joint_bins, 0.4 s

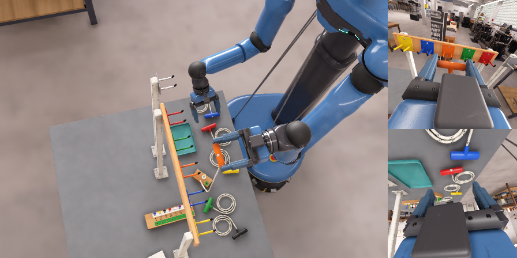R joints 3 -3 106 35 -97 102, 436 -106 93, 9 57 -82, -99 15 -1, 94. L joints 5 47 126 25 -86 -3, 655 177 684, 94 -33 -4, -33 -94 -1, 69. Torso joints 723. Base. Camera 969 379 1804, -24 -25 -94, -82 57 6

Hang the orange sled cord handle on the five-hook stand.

125 128 120 128 134 127 255 134 131 123 136 131 128 157 128 128 128 128
